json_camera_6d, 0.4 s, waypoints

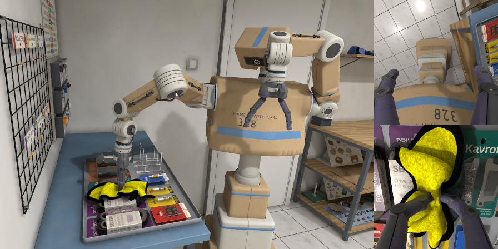R -255 239 973, -13 97 21, -34 -24 91, 4, tips 0 -10 145, 0 11 146. L 279 1 876, -6 96 28, -100 -6 -3, 126, tips 0 75 146, 0 -74 147. Base. Camera 566, 7 -96 -28
{"right": {"position": [-0.255, 0.239, 0.973], "rotation": [-0.931, -0.046, -0.362, -0.341, -0.241, 0.908], "gripper": 0.004, "thumb": [0.000, -0.010, 0.145], "index": [0.000, 0.011, 0.146]}, "left": {"position": [0.279, 0.001, 0.876], "rotation": [0.010, 0.282, -0.959, -0.998, -0.059, -0.028], "gripper": 0.126, "thumb": [0.000, 0.075, 0.146], "index": [0.000, -0.074, 0.147]}, "base": [0.000, 0.000, 0.000]}

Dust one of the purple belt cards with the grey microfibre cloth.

{"right": {"position": [-0.318, 0.243, 0.936], "rotation": [-0.930, -0.051, -0.365, -0.343, -0.243, 0.907], "gripper": 0.000, "thumb": [0.000, 0.015, 0.131], "index": [0.000, -0.025, 0.123]}, "left": {"position": [0.278, 0.001, 0.876], "rotation": [0.010, 0.282, -0.959, -0.998, -0.059, -0.027], "gripper": 0.126, "thumb": [0.000, 0.075, 0.146], "index": [0.000, -0.074, 0.147]}, "base": [0.000, 0.000, 0.000]}
